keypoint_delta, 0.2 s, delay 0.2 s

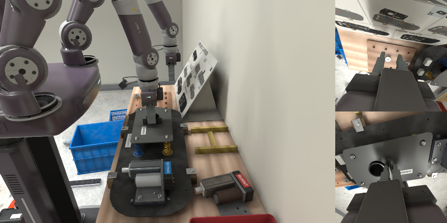R -75 412 697, 0 100 -1, 2 -1 -100, 13. L 1 391 1062, 0 100 -1, 2 -1 -100, 34. Base. Camera 497, -2 48 88, 100 5 0

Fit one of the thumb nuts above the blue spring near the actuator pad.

R501473489 L500500500500500500500500500 B500500500
